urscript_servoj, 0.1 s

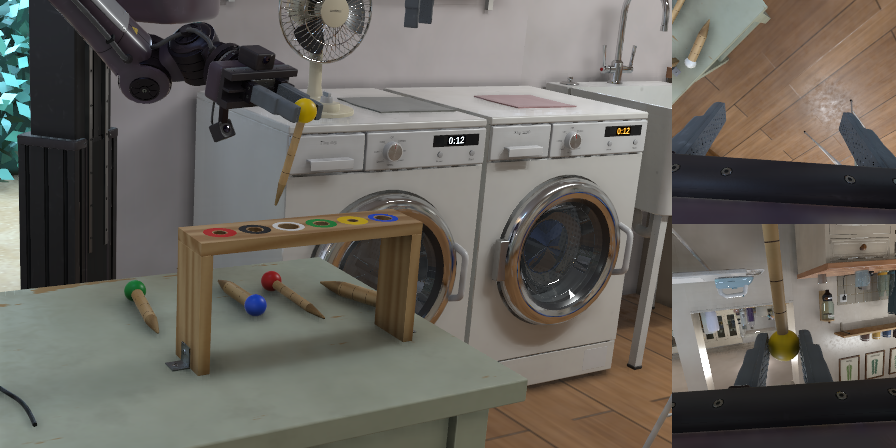R joints -24 90 -35 130 75 -50 52, 449 -446 1074, 85 -48 -21, 49 87 1, 27. L joints 120 -1 -108 71 -84 34 159, 510 -38 1170, 0 0 -100, 0 100 0, 110. Torso joints 812. Camera 793 -1623 1267, -23 94 -26, 96 26 6
servoj([-0.4122, 1.5629, -0.6191, 2.2678, 1.3118, -0.8650, 0.9028]) # right
rq_move(191) # right
servoj([2.0922, -0.0140, -1.8774, 1.2345, -1.4617, 0.5909, 2.7701]) # left
rq_move(0) # left
set_torso([0.812])

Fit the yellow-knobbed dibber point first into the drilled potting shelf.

servoj([-0.3674, 1.4030, -0.5630, 2.1962, 1.2970, -0.6798, 0.7744]) # right
rq_move(254) # right
servoj([2.0917, -0.0143, -1.8786, 1.2325, -1.4618, 0.5915, 2.7686]) # left
